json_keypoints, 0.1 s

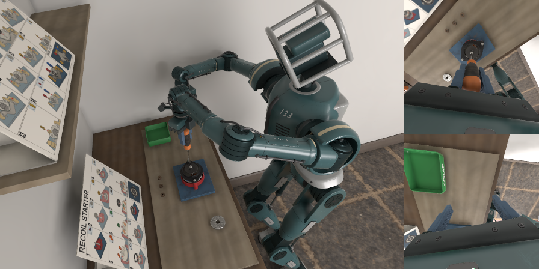R 403 -398 161, 1 -1 -100, -94 -33 0, 92. L 455 -90 262, 3 -1 -100, -78 -63 -2, 29. Base. Camera 523 754 1030, -12 -74 -67, -97 24 -10
{"right": {"points": [402.2, -397.6, 281.4, 456.0, -379.8, 161.7, 350.0, -416.7, 161.2]}, "left": {"points": [451.0, -89.3, 381.7, 435.6, -105.6, 261.3, 473.8, -75.0, 262.2]}, "base": [0.0, 0.0, 0.000]}

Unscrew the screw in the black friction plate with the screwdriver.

{"right": {"points": [402.2, -397.7, 281.3, 456.1, -379.8, 161.6, 350.0, -416.8, 161.1]}, "left": {"points": [452.3, -87.4, 381.7, 444.5, -91.2, 261.6, 464.8, -88.3, 262.0]}}
